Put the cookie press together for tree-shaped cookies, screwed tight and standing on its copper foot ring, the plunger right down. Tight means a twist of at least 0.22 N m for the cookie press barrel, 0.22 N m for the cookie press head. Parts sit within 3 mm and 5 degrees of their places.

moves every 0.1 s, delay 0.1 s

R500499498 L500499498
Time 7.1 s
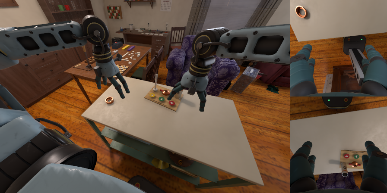C545 R543576319500600500411500546112t519434631i519566631m481566631r481434631e576508250 L464571332500600500589500454112t519566631i519434631m481434631r481566631e398524293 E527545

B501502504
B502506515
R500500499 B503511530
B505517544
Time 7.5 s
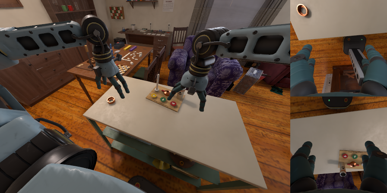C545 R543576319500600500411500546112t519434631i519566631m481566631r481434631e576508250 L463571332500600500589500454112t519566631i519434631m481434631r481566631e399524294 E527545

B506522556
B507526565
B507528572
B508529575
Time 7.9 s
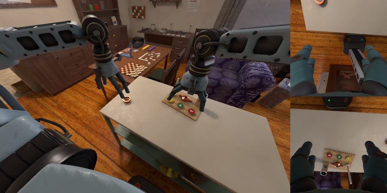C545 R543576318500600500411500546112t519434631i519566631m481566631r481434631e578508247 L464571332500600500589500454112t519566631i519434631m481434631r481566631e401524294 E527545

B507529575
B507527571
B506525564
B506521555
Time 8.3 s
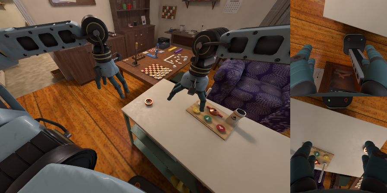C545 R543576318500600499411500546112t519434631i519566631m481566631r481434631e578508247 L464571332500600500589499454112t519566631i519434631m481434631r481566631e401525294 E527545

L502499498 B505516543
B503511529
B501505513
B502502508
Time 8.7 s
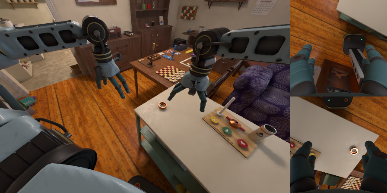C545 R544576318500600499411500546112t519434631i519566631m481566631r481434631e578508249 L464571332500600500589499454112t519566631i519434631m481434631r481566631e400524293 E527545

B506503516
B511508532
B515512546
B519515558
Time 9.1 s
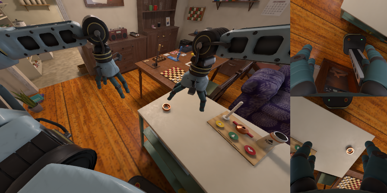C545 R543576319500600500411500546112t519434631i519566631m481566631r481434631e576508249 L463571333500600500589500454112t519566631i519434631m481434631r481566631e399524295 E527545

B522516567
B523518572
B524519575
B524519574
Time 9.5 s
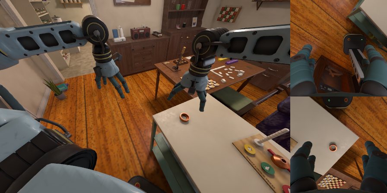C545 R543576318500600500411500546112t519434631i519566631m481566631r481434631e577508246 L464571332500600500589500454112t519566631i519434631m481434631r481566631e401524294 E527545

B522517571
B520516563
B517513554
B514510542
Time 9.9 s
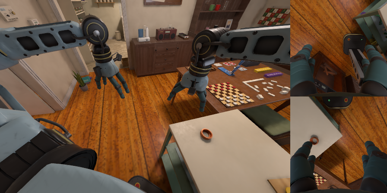C545 R543576318500600499411500546112t519434631i519566631m481566631r481434631e577508247 L464571332500600500589500454112t519566631i519434631m481434631r481566631e400524293 E527545

B509507528
B504503513
hold
hold
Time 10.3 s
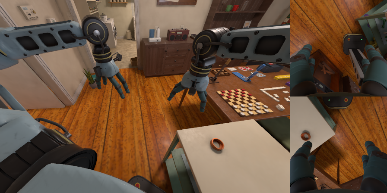C545 R543576318500600499411500546112t519434631i519566631m481566631r481434631e577508249 L464571332500600500589500454112t519566631i519434631m481434631r481566631e399524292 E527545

hold
hold
hold
hold
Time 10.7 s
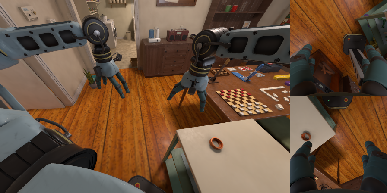C545 R543576319500600500411500546112t519434631i519566631m481566631r481434631e576508250 L464571332500600500589500454112t519566631i519434631m481434631r481566631e398524293 E527545

hold
hold
R501501498 L501501498
R500507499e499509502 L500507499e501507501
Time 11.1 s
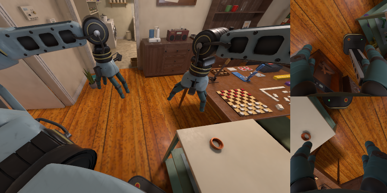C545 R543576318500600500411500546112t519434631i519566631m481566631r481434631e576508250 L464571332500600500589500454112t519566631i519434631m481434631r481566631e398524293 E527545

R500516499e499518501 L500516499e501516501
R500525499e499526501 L500524499e501525500
R501528498e500530501 L500528498e501529500
R501527498e500529501 L501527498e501528500
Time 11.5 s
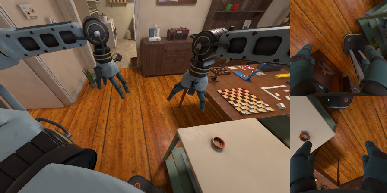C545 R543576319500600500411500546112t519434631i519566631m481566631r481434631e576507250 L464571332500600500589500454112t519566631i519434631m481434631r481566631e399523293 E527545

R501520498e500523501 L501520498e501521500
hold
hold
hold
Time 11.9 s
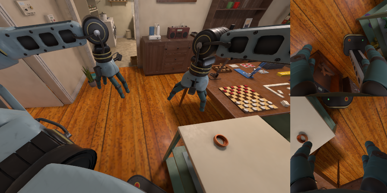C545 R543576318500600500411500546112t519434631i519566631m481566631r481434631e576508250 L464571332500600500589500454112t519566631i519434631m481434631r481566631e399524293 E527545

hold
E499500
E487500
E464499
E433498
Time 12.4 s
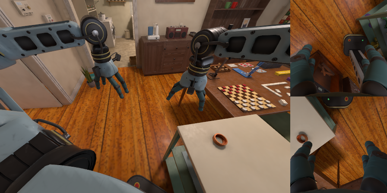C545 R541576320500600500410500544112t519434631i519566631m481566631r481434631e576508252 L461571331500600500590500456112t519566631i519434631m481434631r481566631e397524291 E526545

E401497
E373497
E353496
E342496
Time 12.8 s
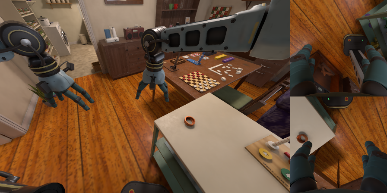C545 R500576328500600500400500504112t519434631i519566631m481566631r481434631e559508281 L423571307500600500600500496112t519566631i519434631m481434631r481566631e380524243 E502544

E342496
E351496
E370497
E397497
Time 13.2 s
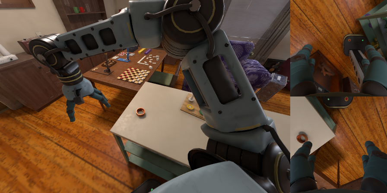C543 R439577307500600500419500442112t519434631i519566631m481566631r481434631e514509306 L391572243500600500581500558112t519566631i519434631m481434631r481566631e396525167 E464543

E431498
hold
hold
hold
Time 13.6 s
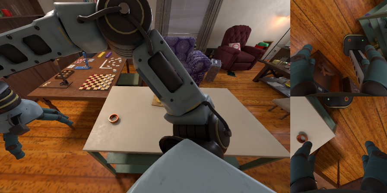C543 R418577286500600500440500420112t519434631i519566631m481566631r481434631e491509307 L391572210500600500561500580112t519566631i519434631m481434631r481566631e418525139 E447542

hold
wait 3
R510502508500499500500t500512500i500488500m500488500r500512500 L505500509509493492500t500488500i500512500m500512500r500488500
R519504517500498500500 L509501519518486483500
R532508531500497500500t500511500i500489500m500489500r500511500 L513503531529478472500t500489500i500511500m500511500r500489500
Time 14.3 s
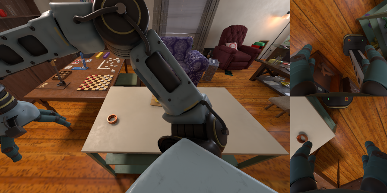C543 R418577285500600500440500420111t519436632i519564631m481564631r481436631e490509307 L391572209502600502559498581112t519564631i519436631m481436631r481564631e419526138 E447542

R542510541500496500500t500510499i500490499m500490499r500510499 L516504540537472464500t500498500i500501500m500501500r500499500
R549512548500495500500t500511500i500490500m500490500r500510500 L519506546540468457500t500492501i500512502m500512502r500488502
R553513551500494500500t500511500i500489500m500489500r500511500 L521508548540466453500t500496500i500504500m500504500r500496500
R554514552500494499500t500512500i500489500m500489500r500511500e552513543 L522510550538466449500i500503499m500503499r500497499e505622499
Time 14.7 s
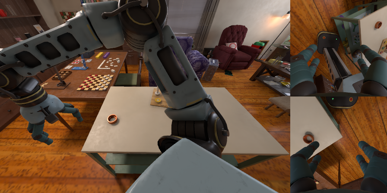C543 R429580296500600500444500417082t519452631i519550631m481550631r481450631e501507316 L396573221529587540527453584091t519553632i519446632m481446632r481554632e416541133 E447542

R555514553500494499500t500511500i500489500m500489500r500511500e554526548 L523511550536468446500i500498499m500498499r500502499
R555515553500494499500t500505500i500489500m500489500r500510500e556539550 L523512550533469443500t500489500i500516500m500516500r500484500
R556515554500494499500t500505500i500496500m500496500r500504500e559547546 L523514550530471441500t500501500i500500499m500500499r500500499
R557515553501494499500i500496500m500496500r500505500e560550537 L523515550527473439500i500499499m500499499r500501499
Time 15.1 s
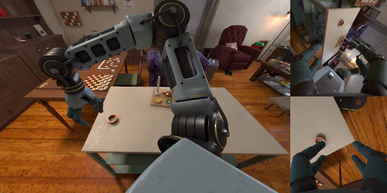C543 R445584313500600499449499414057t519464631i519537631m481537631r481462631e519513331 L403576238545540580464426557081t519548632i519451632m481451632r481549632e420577134 E447542

R558514552501494499500t500507499i500492499m500492499r500508499e561550527 L523517549525476437500t500506499i500493499m500493499r500507499
R559515550501494499500t500501500i500498500m500498500r500503500e562552519 L524518549523480434500
R559514549501494499500e562552511 L524519550521483433500
R560515548501495499500i500502500m500502500r500498500e561548502 L525519551518487432500
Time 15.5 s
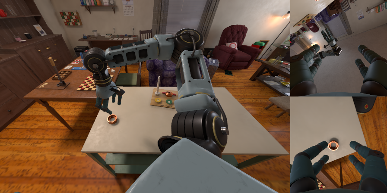C543 R462589329499600499456499410046t519469631i519531631m481531631r481469631e538529341 L409580254529488595411459522083t519550631i519451631m481451631r481549631e434600139 E447542

R562515547501495499500 L526520552516490431500
R562515545501494499500 L526521552515494430500
R563515543501494499500 L526521552513497429500
R564514541501494498500 L526522552511501429500
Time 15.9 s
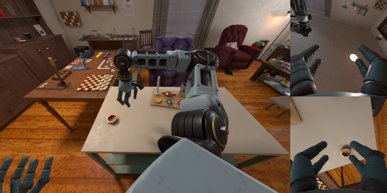C543 R481593344499600499461499408049t519467631i519533631m481533631r481467631e557545340 L415585270496459591405529509084t519550631i519450631m481450631r481550631e454617153 E447542

R565514540501494498500 L526522552510505429500
R566514538501494498500 L526523552508508429500
R566514537501495499500e534532471 L525524551507511429500
R567514536501495499500 L525524551505514430500
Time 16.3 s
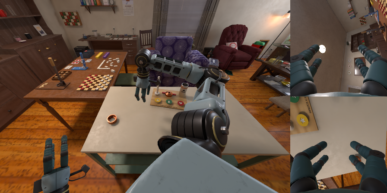C543 R500598356499600500468499405050t519467631i519533631m481533631r481467631e571560333 L422592286466463586452586518084t519550631i519450631m481450631r481550631e473622170 E447542

R568514535500495499500e527515472 L524526552503517430500
R569514534500494498500e526505473 L524527552501521431500
R569514534501494498500e522501476 L524529553498524432500
R569513535501494498500e517501480 L523530553496527433500
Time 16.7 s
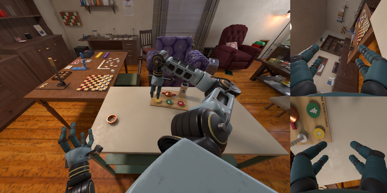C543 R520603368498600499473499404050t519467631i519533631m481533631r481467631e580566324 L428601303461487591528593525084t519550631i519450631m481450631r481550631e478622183 E447542

R567514534501494499500e513504483 L522531553493530435500
R560521531501495499500e509505487 L521533553490533437500
R551529525501496499500 L520534551488534441500
R534533516 L514529543488530451500
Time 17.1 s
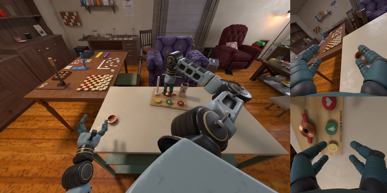C543 R541607379499600499480499402050t519467631i519533631m481533631r481467631e585567318 L436611321490511599587550503084t519550631i519450631m481450631r481550631e463623195 E447542

R519532508 L509522532490524462500
R509522502 L503513518494515476500
hold
L499503501
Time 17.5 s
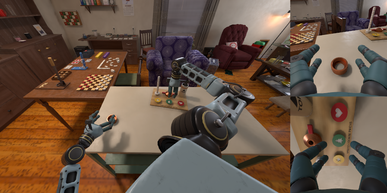C543 R549617383500600499482499402050t519467631i519533631m481533631r481467631e586567316 L442619333525517595596504474084t519550631i519450631m481450631r481550631e446618206 E447542

L499501499499501499500
R500500499
hold
hold
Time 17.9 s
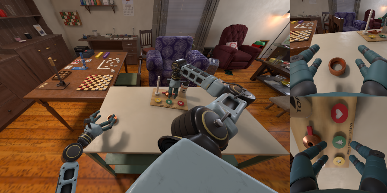C543 R549618383500600500482500402050t519467631i519533631m481533631r481467631e586568316 L442619334529518594596500471084t519550631i519450631m481450631r481550631e444617207 E447542

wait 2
R500498498 L500499498
L500499497
R500498498
hold
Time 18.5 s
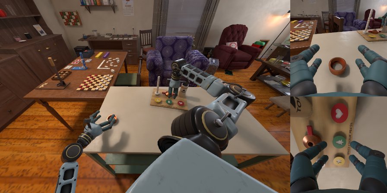C543 R549618383500600500482500402050t519467631i519533631m481533631r481467631e587567316 L442619333528518594596500471084t519550631i519450631m481450631r481550631e444617207 E447542

hold
hold
R499508498 L500508504t500497500i500504500m500504500r500496500
R497518498e499503500 L501516508t500495501i500506501m500506501r500494501
R495529498e498503502 L502524513501500500500t500497500i500503500m500503500r500497500e499493513
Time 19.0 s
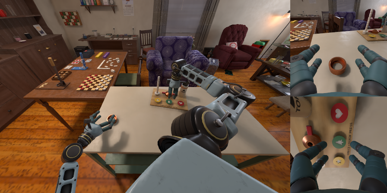C543 R549619383500600500482500402050t519467631i519533631m481533631r481467631e587568316 L442621334529518594596500471081t519549631i519451631m481451631r481549631e444617207 E447542

R494534498e497503503 L503528516t500496500i500506500m500506500r500494500e496491516
R495535498e497502504 L504530516t500498500i500502500m500502500r500498500e494490517
R497531498e497502503 L504527515500500500500t500501500i500499500m500499500r500501500e494489518
R499521498 L503519510t500501500e491491513
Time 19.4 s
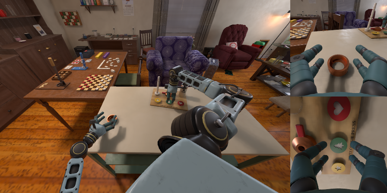C543 R547630382500600500482500402050t519467631i519533631m481533631r481467631e586569316 L443630339529517594596500471072t519545631i519456631m481456631r481544631e444615211 E447542

Le488492507
R501505498t500502500i500498500m500498500r500502500 L500505502t500499500i500501500m500501500r500499500e486494504
R501506498t500504499i500494499m500494499r500506499 L500506502t500496500i500506500m500506500r500494500e491494505
R501508499t500504500i500495500m500495500r500505500 L501508503i500504500m500504500r500496500e497495508
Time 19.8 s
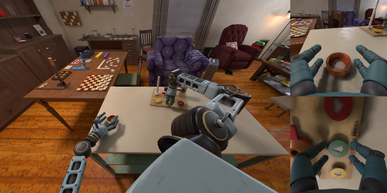C543 R547635382500600500482500402048t519468631i519533631m481533631r481467631e586569316 L443633341529517594596500471075t519545631i519455631m481455631r481545631e440613214 E447542

R500507499t500504499i500495499m500495499r500505499 L501507503t500496500i500505500m500505500r500495500
Rt500501500i500499500m500499500r500501500 Lt500499500i500501500m500501500r500499500
Rt500501500
Rt500504501i500496501m500496501r500504501 Lt500499500i500501500m500501500r500499500
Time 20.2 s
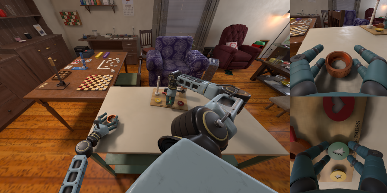C543 R547637382500600500482500402040t519472631i519528631m481528631r481472631e585569317 L443636342529517594596500471067t519542631i519459631m481459631r481541631e440611216 E447542

Lt500496500i500505500m500505500r500495500
Rt500501500i500499500m500499500r500501500 Lt500499500i500500499m500500499r500500499
Rt500502499i500496499m500496499r500504499 Lt500496500i500505500m500505500r500495500
Li500504500m500504500r500495500
Rt500504499i500494499m500494499r500506499 Lt500496500i500506500m500506500r500494500
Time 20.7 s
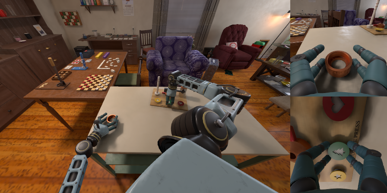C543 R547637382500600500482500402036t519474631i519526631m481526631r481474631e585569317 L443636342529517594596500471062t519539631i519461631m481461631r481539631e440611216 E447542

Lt500499500i500500499m500501500r500499500
Li500498500r500499500
Lm500501500
Li500499500m500502500r500498500
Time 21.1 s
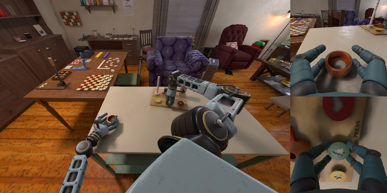C543 R547637382500600500482500402034t519475631i519525631m481525631r481475631e585569317 L443636342529517594596500471057t519537631i519463631m481462631r481539631e440611216 E447542

Lr500497500
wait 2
R500488499500499500500
R497476498500497500500 Lm500503499r500496499
R485463493500487500500
R471459487500476499500
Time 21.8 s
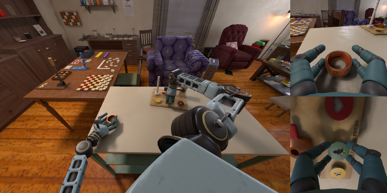C543 R547633382500600500484500401034t519475631i519525631m481525631r481475631e586569316 L443636342529517594596500471057t519537631i519463631m481462631r481538631e440611216 E447542

R454465481500462499500e493494511 Lm500504500
R442476477500452500500e488493517 Lr500496500
R435486474500445500500e484492521
R432491472499442500500
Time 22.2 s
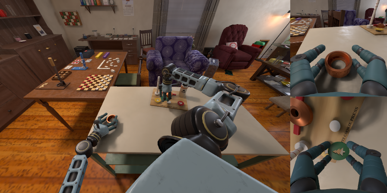C543 R533623377501600500523500403034t519475631i519525631m481525631r481475631e584567319 L443636342529517594596500471057t519537631i519463631m481462631r481538631e440611216 E447542

R431493471499441500500 Lm500505500
R431494471499441500500
R431494471499441501500 Lr500495500
R430494471499441501500
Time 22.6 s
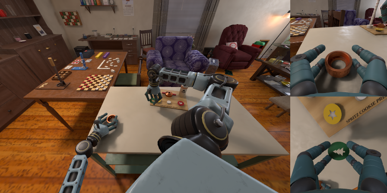C543 R511621369501600500577499436034t519475631i519525631m481525631r481475631e577562327 L444636342529517594596500471057t519537631i519463631m481462631r481538631e440611216 E447542

R430494471499441501500
R429494471499441501500 Lm500505500
R429495471499441501500e444476526
R430495471499441501500e438476523 Lm500506500
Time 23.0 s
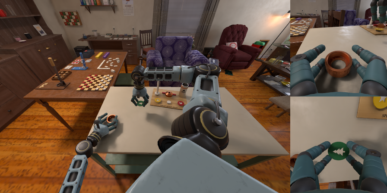C543 R490619360501600500600499494034t519475631i519525631m481525631r481475631e564555338 L444636342529517594596500471057t519537631i519463631m481462631r481538631e440611216 E447542

R430494472500441501500e435478518 Lr500494500
R430494471500441501500e433481513
R430494471500441501500e432485508
R430495471499441501500e433489503 Lm500506500
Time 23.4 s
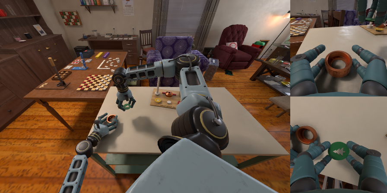C543 R468618352502600500583498555034t519475631i519525631m481525631r481475631e544548344 L444636342529517594596500471057t519537631i519463631m481462631r481538631e440611216 E447542

R435502473499445501500e434493498 Lr500494500
R442510476499452502500
R460519483500467502500
R477523490500481502500
